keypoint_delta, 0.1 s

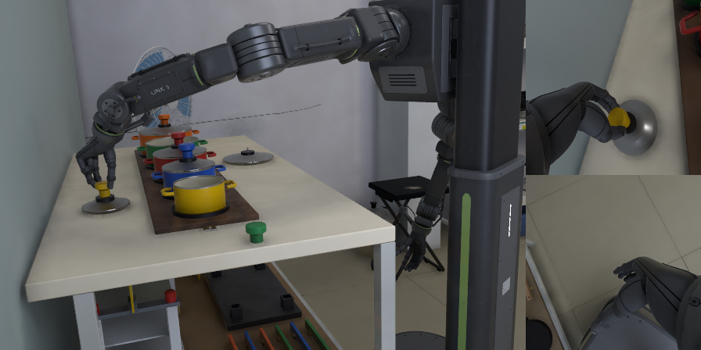R 427 736 1682, -70 63 -33, 40 73 55, 81, tips 13 -10 103, 18 89 104, 3 90 105, -11 90 102, -24 88 86. L -364 270 1115, 2 100 -1, 85 -2 -53, 28, tips 12 -19 104, 20 -59 105, 5 -59 105, -8 -34 48, -18 -34 43. Base. Camera 1177, -1 24 97, 100 6 0

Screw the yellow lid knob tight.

R500500500i500500500r500500500 L502501500479501503515499501t500494499i499503499m500503499r500500500l501501501 B500500500
